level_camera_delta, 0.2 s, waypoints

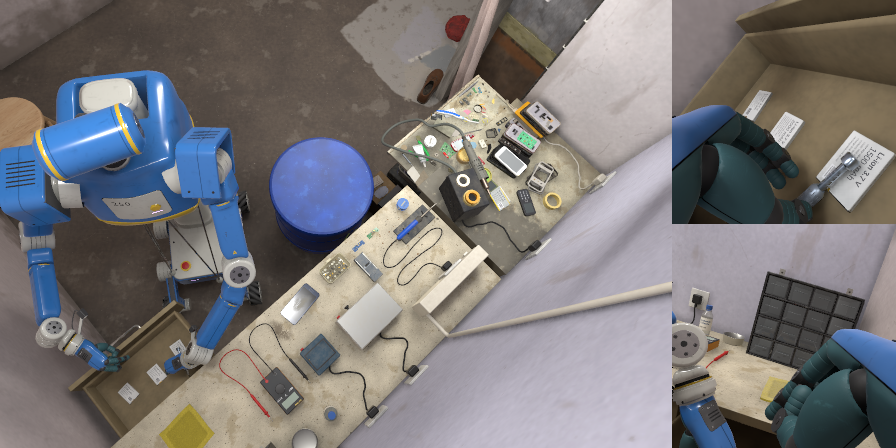R -553 1582 32, 63 77 -1, 52 -43 -74, 0, tips 21 44 80, 18 47 124, 6 44 75. L -434 1803 19, 0 100 0, 90 0 44, 23, tips 15 -28 125, 21 -65 125, 4 -66 125. Base. Camera 1840, 6 96 29, 100 -6 0

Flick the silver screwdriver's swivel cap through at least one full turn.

R501500500t500500500i499501500m500500500 L500500500500500500501t500500500i500500501m500500500 B500500500
